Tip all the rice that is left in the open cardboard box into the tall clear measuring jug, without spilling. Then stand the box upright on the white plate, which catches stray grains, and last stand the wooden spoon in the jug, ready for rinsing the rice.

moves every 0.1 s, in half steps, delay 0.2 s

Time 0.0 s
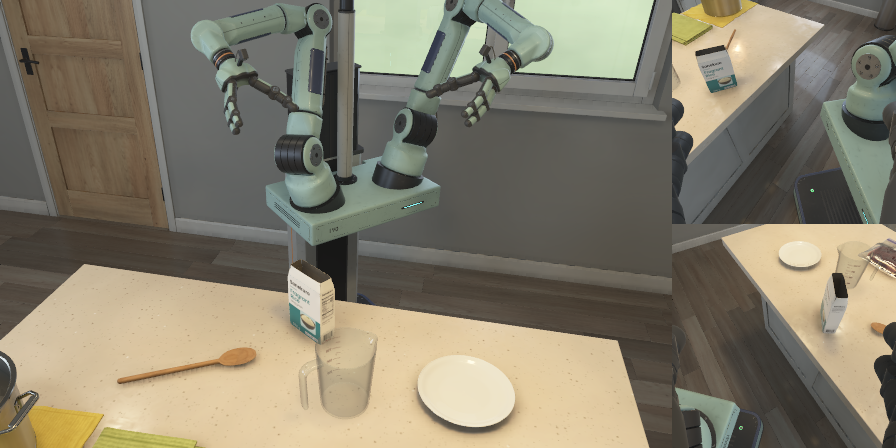C530 R459622605558557442427504431152t500408677i515590678m485590678e487583702 L582618618419550469462495592152t500592677i515409678m485409678e605573721

hold
R502502494t500504500i500497500m500497500
R503508486t500507500i500493500m500493500
R506516468t500510500i500490500m500490500
R509526447t500510500i500490500m500490500
R512536429t500509499i500490499m500490499
R515542419t500507499i500490499m500490499
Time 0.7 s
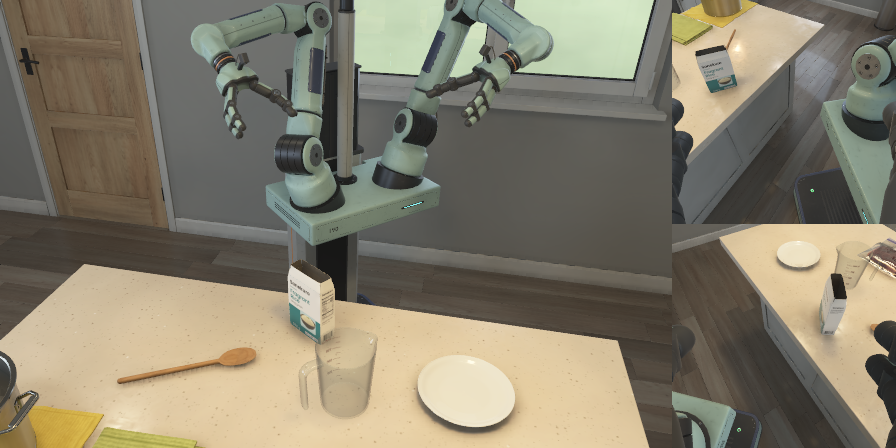C530 R460623601558557442427504431144t500416677i515583679m485583679e487581700 L582618618419550469462495592152t500592677i515409678m485409678e605573721

R517544413t500506500i500490500m500490500e488468431
R517544413500500502500t500506500i500490500m500490500e485470427
R514544411500500504500t500507500i500489500m500489500
R514544411500502504500t500508500i500489500m500489500
R515544413500502504500t500508500i500489500m500489500
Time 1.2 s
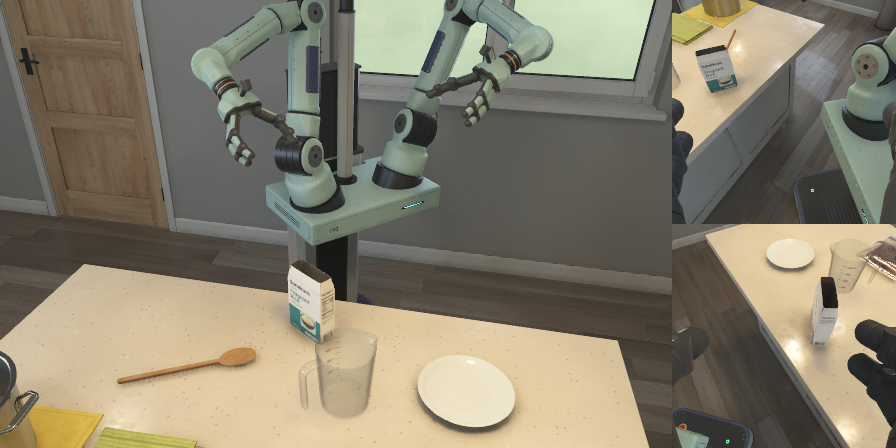C530 R465635578558558444428504430113t500429677i515565678m485565678e482573683 L582618618419550469462495592152t500592677i515409678m485409678e605573721

R517544413500502504500t500508500i500489500m500489500
R519546413500500504500t500508500i500495500m500495500
R517548413500500504500t500509500i500495500m500495500e463490426
R517550415498502506500t500509500i500496500m500496500e463494426
R519552417498502506500t500509500e459500428
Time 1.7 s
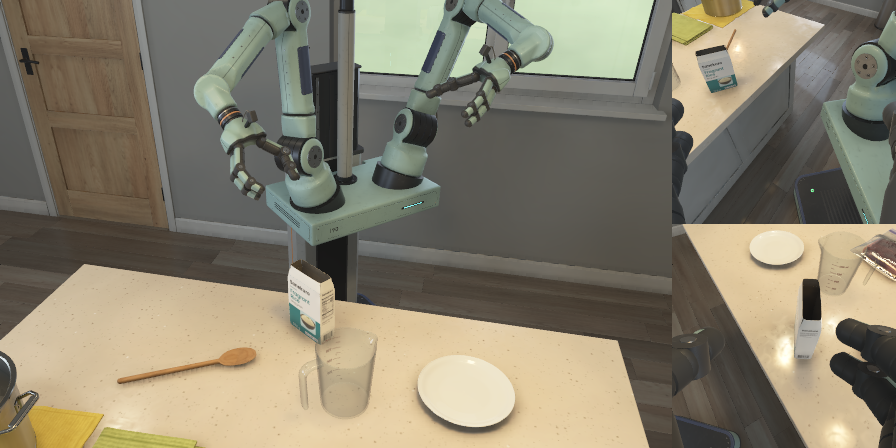C530 R469648554557561445429503430087t500441677i515551678m485551678e473568664 L582618618419550469462495592152t500592677i515409678m485409678e605573721

R521556423500500504500t500502500i500495500m500495500
R522560429500500504500t500509499i500490499m500490499
R522558440t500502500i500499500m500499500
R521552459i500503500m500503500
R516540475500502502500
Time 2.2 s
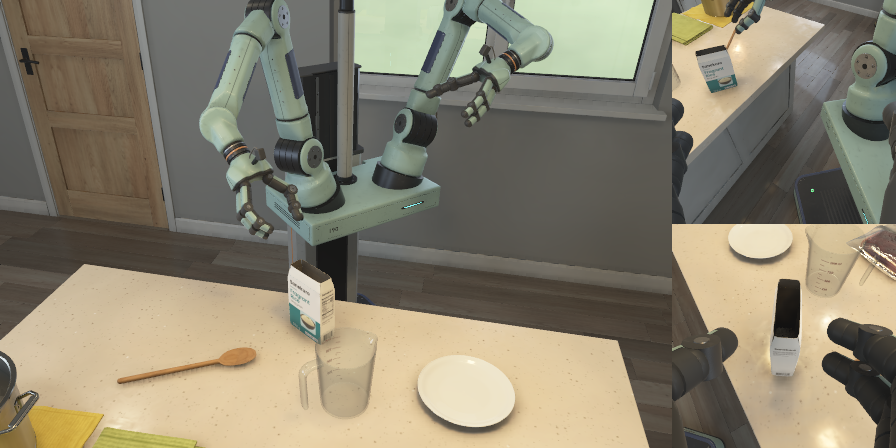C530 R475663534555564446429501429066t500453676i515542678m485542678e460569643 L582618618419550469462495592152t500592677i515409678m485409678e605573721

R509528487
R506514494
hold
hold
hold
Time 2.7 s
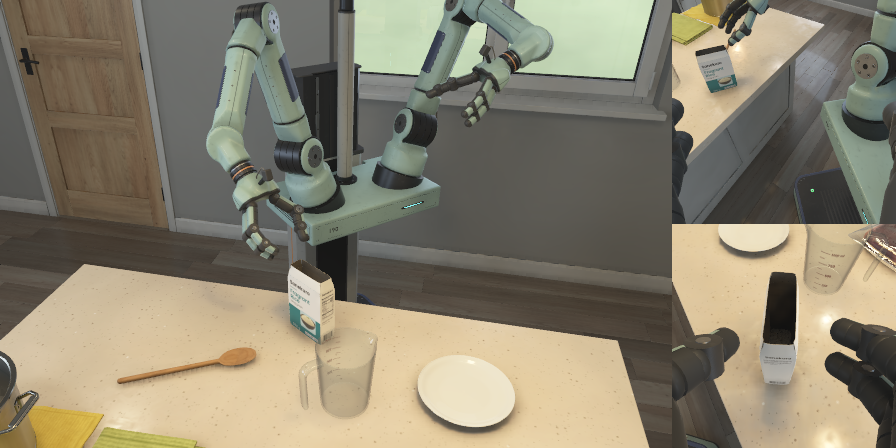C530 R478671529554564446429501430072t500452677i515546678m485546678e454571634 L582618618419550469462495592152t500592677i515409678m485409678e605573721

hold
R506512498
R514528493
R523554485498500502500
R531574476t500502500i500498500m500498500
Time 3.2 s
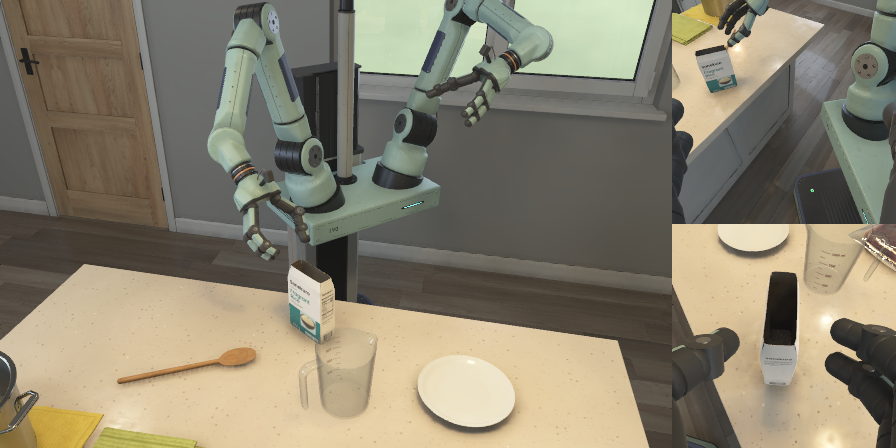C530 R479673528554564446429500430072t500452677i515546678m485546678e454571634 L582618618419550469462495592152t500592677i515409678m485409678e605573721

R532582472t500503500
R528580470t500506499i500496500m500496500
R526572474t500502500i500498500m500498500
R523562479t500502500i500498500m500498500
R517546485t500505500i500495500m500495500
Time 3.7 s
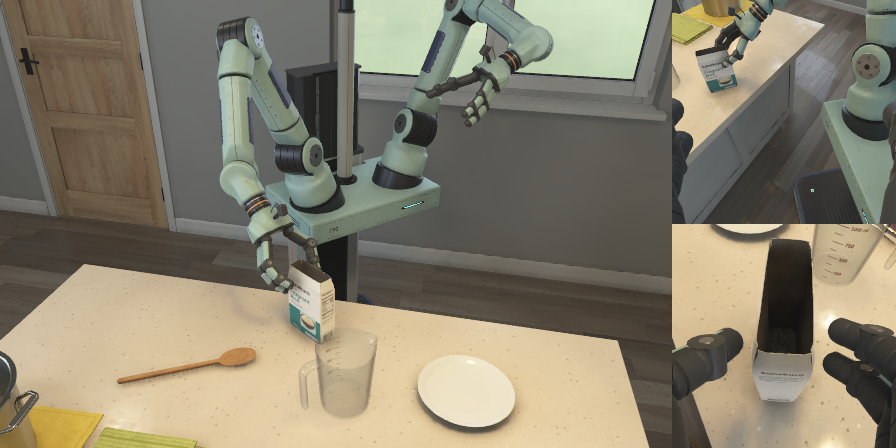C530 R485690522553564445429500430067t500455676i515545678m485545678e445578618 L582618618419550469462495592152t500592677i515409678m485409678e605573721

R511530489t500503500i500497500m500497500
R506518494t500505500i500495500m500495500
R502510496t500501500i500499500m500499500
R500504498t500504500i500497500m500497500
Rt500501500i500499500m500499500
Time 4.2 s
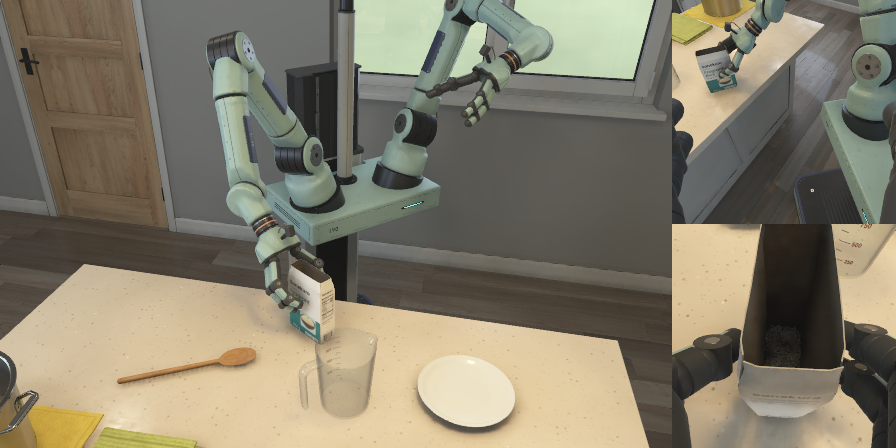C530 R490701518553564445429499430057t500460676i515540678m485540678e441584607 L582618618419550469462495592152t500592677i515409678m485409678e605573721

hold
Rt500504499i500496499m500496499
Rt500501500i500499500m500499500
Rt500504500i500496500m500496500
Rt500504501i500496501m500496501
hold
Rt500498500i500501500m500495500
Rt500503499i500498499m500498499
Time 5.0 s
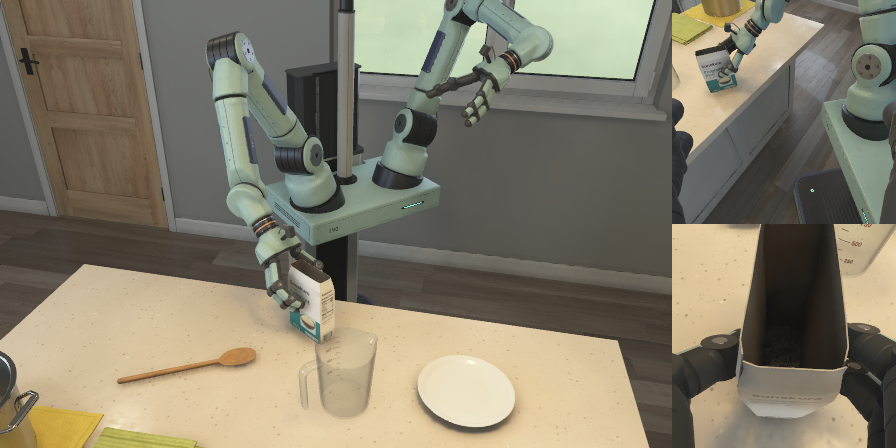C530 R490702518553564445429499430046t500466677i515534678m485534678e441584606 L582618618419550469462495592152t500592677i515409678m485409678e605573721

Rt500508498i500494499m500495499
Rt500513497i500491498m500493498
hold
Rt500512497i500491498m500492498
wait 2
R500490500t500511497
R500474500
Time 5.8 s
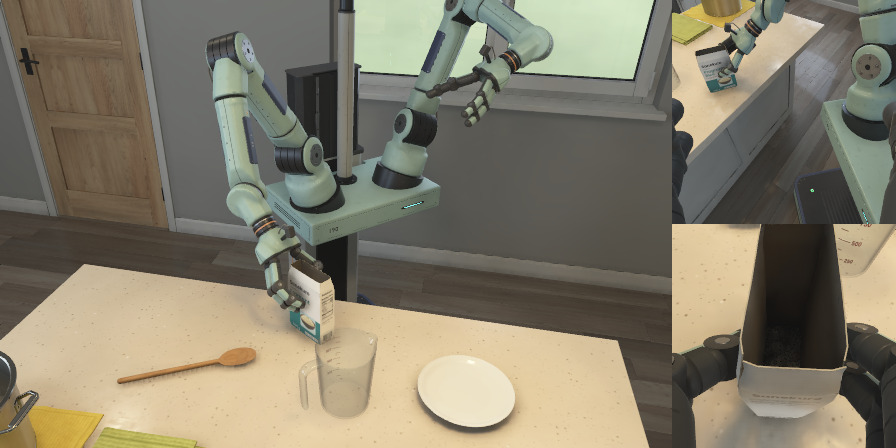C530 R490702518553564445429499430043t500468676i515533678m485533678e441584606 L582618618419550469462495592152t500592677i515409678m485409678e605573721

R502450498500498502500
R502432498498496506500
R502432494499494512500
R501444490499492518500
R501450486497490520500
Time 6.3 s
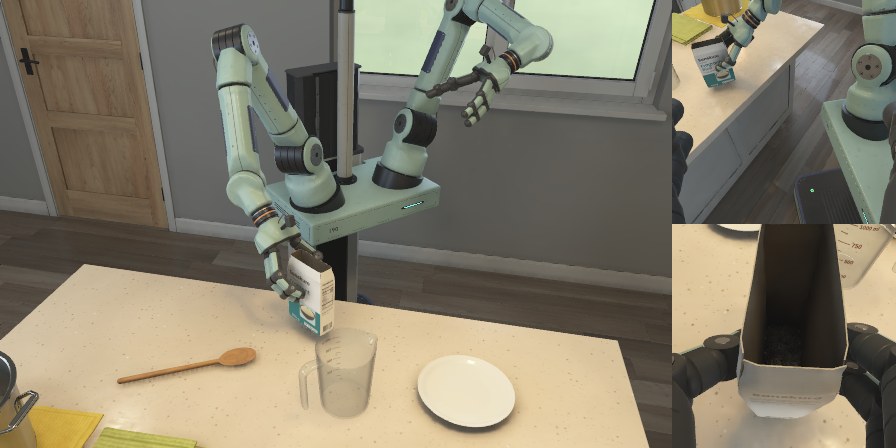C530 R490693518553565445429498429043t500468676i515533678m485533678e444580613 L582618618419550469462495592152t500592677i515409678m485409678e605573721

R499456484497490520500
R499460482497490520500
R501464480497490520500
R500466476497490520500
R500468474497490520500
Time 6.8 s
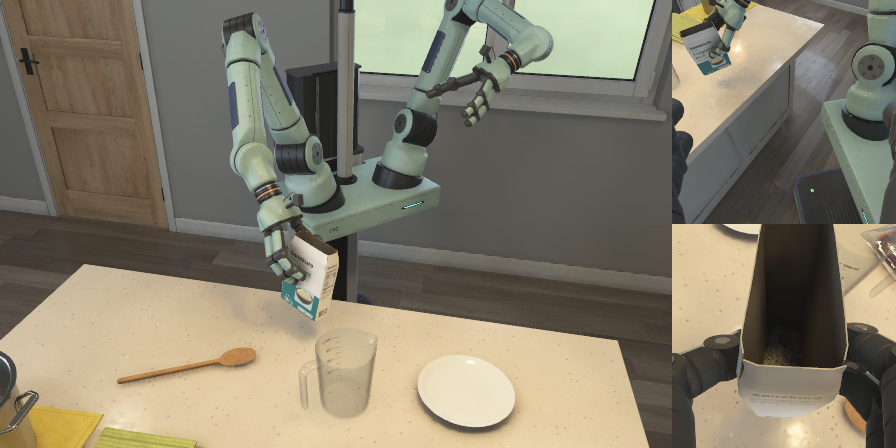C530 R490681515546572448436485424043t500468676i515533678m485533678e448576620 L582618618419550469462495592152t500592677i515409678m485409678e605573721

R500472472497490520500
R500474466497490522500
R501474460498490524500
R499474454498488526500
R499476446496486528500
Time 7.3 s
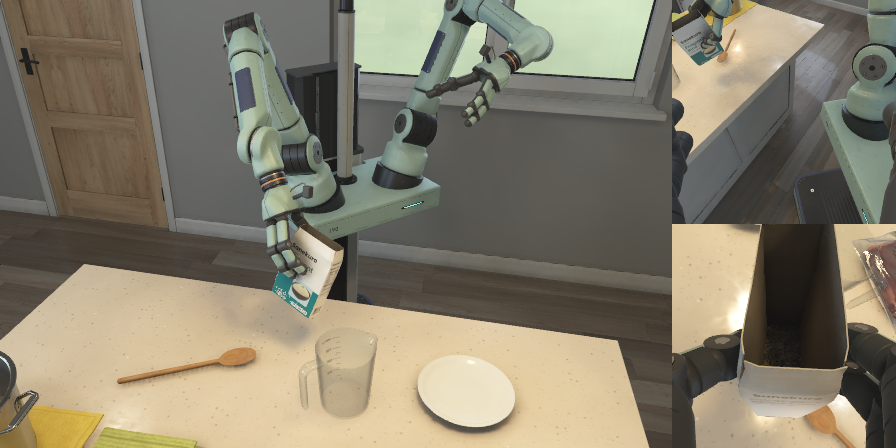C530 R490672507535579450449472419043t500468676i515533678m485533678e449576619 L582618618419550469462495592152t500592677i515409678m485409678e605573721

R498480436496486530500
R498486430494486532500
R499490428494484534500e522524438
R500494430494484534500e528524438
R500498432496484534500
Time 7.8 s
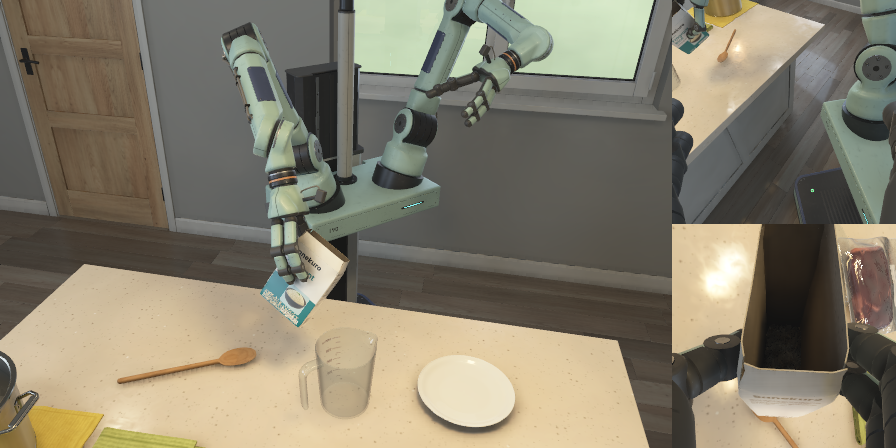C530 R489667491520585451469458415043t500468676i515533678m485533678e450581606 L582618618419550469462495592152t500592677i515409678m485409678e605573721

R498500432496484534500
R500500430494484532500
R500500432494484532500
R500500434494484534500
R500500438494484534500
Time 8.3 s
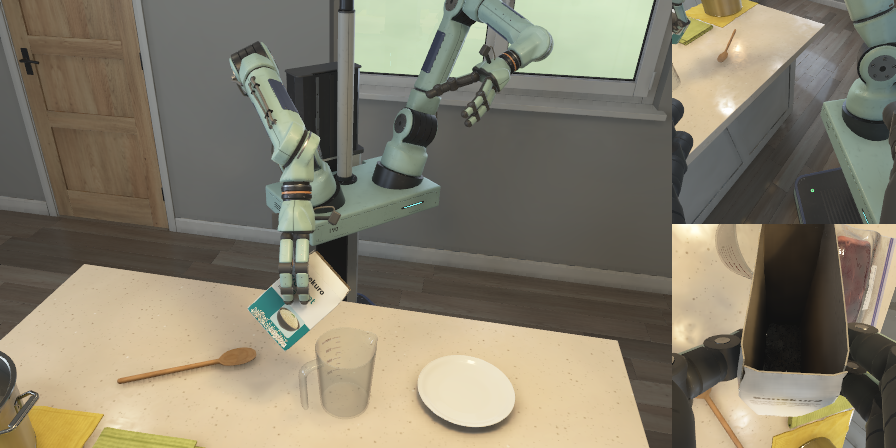C530 R488666472501586450496450414043t500468676i515533678m485533678e458589589 L582618618419550469462495592152t500592677i515409678m485409678e605573721

R500500444494484534500
R501500454494484534500
R501500460494484532500
R500500468496484532500
R498500474496484532500
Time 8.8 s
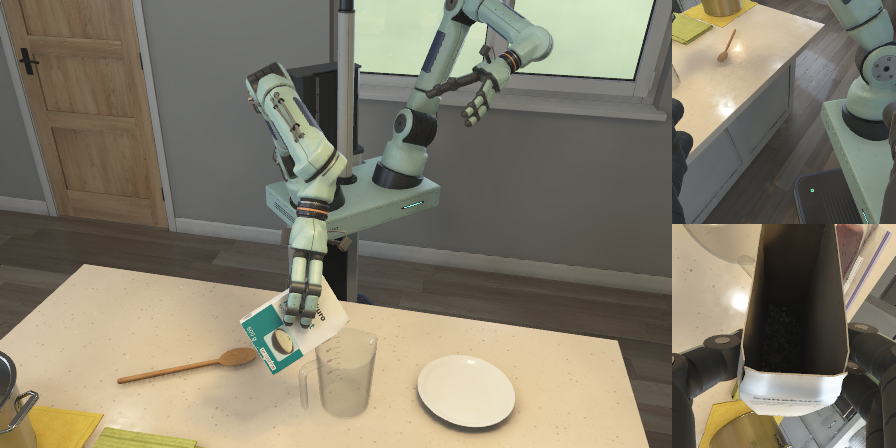C530 R488666456483582445524450417043t500468676i515533678m485533678e469597577 L582618618419550469462495592152t500592677i515409678m485409678e605573721

R501500482496486526500
R501500488495490522500
R500500494497494516500
R502500496499496510500
R500500498498498504500
